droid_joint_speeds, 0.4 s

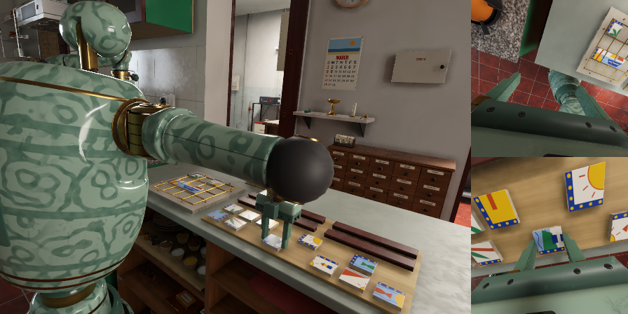R joints 103 99 -109 130 -129 91 12, 322 -432 26, 0 0 -100, -12 -99 0, 51. L joints 148 64 -108 117 164 -128 99, 400 304 294, 0 0 -100, 0 -100 0, 110. Torso joints 252. Base. Camera -278 -662 413, 82 50 -26, 53 -84 6

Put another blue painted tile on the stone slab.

[0.02, 0.02, 0.12, 0.04, 0.02, 0.15, -0.08, 0.59, 0.00, 0.00, 0.00, 0.00, 0.00, 0.00, 0.00, 0.00, 0.000, 0.000, 0.000, 0.000]
